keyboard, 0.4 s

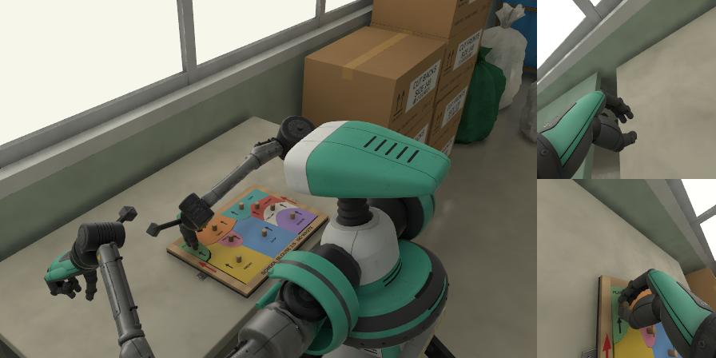R -185 851 972, 11 99 10, -42 -5 91, 6, tips 14 35 124, 24 54 125, 6 57 125, -10 42 57, -22 41 52. L -376 761 713, 1 100 -1, 93 -1 -36, 22, tips 15 -29 125, 24 -66 126, 6 -66 125, -10 -40 66, -22 -39 60. Base. Camera 891, 1 55 83, 100 -1 0

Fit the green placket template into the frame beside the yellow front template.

R> d4 f6 w1 k2 j5 x6
